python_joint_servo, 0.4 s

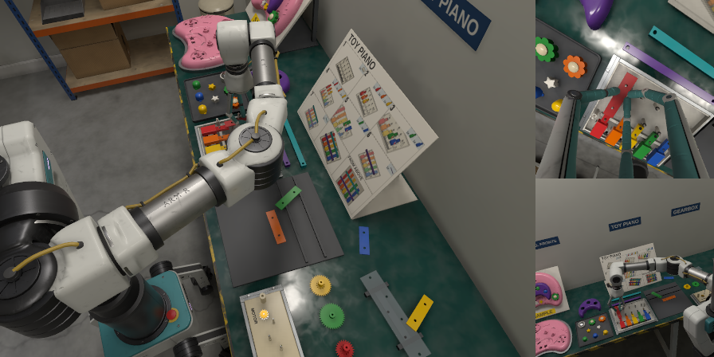R joints 94 -8 -86 60 -95 88 -12, 546 249 44, 3 7 -100, -18 -98 -7, 13, tips 0 -17 199, 7 9 198, -5 9 197. Torso joints 256. Base. Camera 304 -490 812, 22 54 -82, 90 -44 -5
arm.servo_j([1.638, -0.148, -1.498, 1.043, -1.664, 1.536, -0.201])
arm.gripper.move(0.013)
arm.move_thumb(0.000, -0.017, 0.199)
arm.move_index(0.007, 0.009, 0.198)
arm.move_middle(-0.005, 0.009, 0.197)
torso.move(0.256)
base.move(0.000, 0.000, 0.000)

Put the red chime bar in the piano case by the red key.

arm.gripper.move(0.023)
arm.move_thumb(0.000, -0.021, 0.199)
arm.move_index(0.018, 0.010, 0.199)
arm.move_middle(-0.017, 0.010, 0.199)
